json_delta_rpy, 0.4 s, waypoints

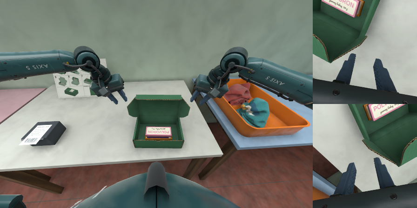R 484 -187 239, 24 21 -95, 19 95 26, 36. L 490 167 238, 21 -22 -95, -14 96 -25, 36. Base. Head 0 41. Camera 113 0 544, 75 0 -66, 0 -100 0

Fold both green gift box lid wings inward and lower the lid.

{"right": {"position": {"x": 50.0, "y": 10.0, "z": -15.0}, "rotation": {"roll": -1.8, "pitch": 15.1, "yaw": -7.9}}, "left": {"position": {"x": 50.0, "y": -15.0, "z": -15.0}, "rotation": {"roll": 2.4, "pitch": 14.6, "yaw": 8.3}}, "base": {"forward": 0.1, "left": 0.1, "turn_left": 0.0}}
